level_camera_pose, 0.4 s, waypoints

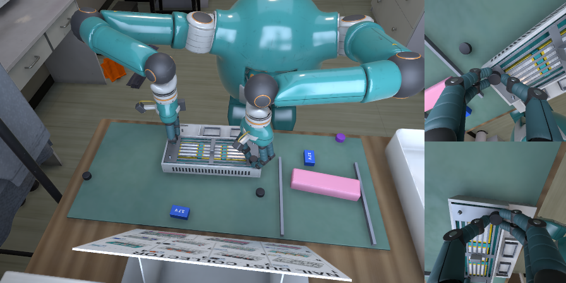R -135 649 580, 0 100 0, -9 0 100, 14, tips 0 -17 145, 12 15 146, -12 14 146. L 89 650 494, 0 100 0, -70 0 71, 14, tips 0 17 145, 12 -13 145, -12 -15 146. Base. Camera 1519, -3 76 65, 100 3 0
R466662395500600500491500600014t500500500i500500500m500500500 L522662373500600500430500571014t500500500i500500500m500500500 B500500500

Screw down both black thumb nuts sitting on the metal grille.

R466662395500600500572500569000t500508497i500496499m500499499 L523662374500600500510500599000t500492497i500501500m500504499
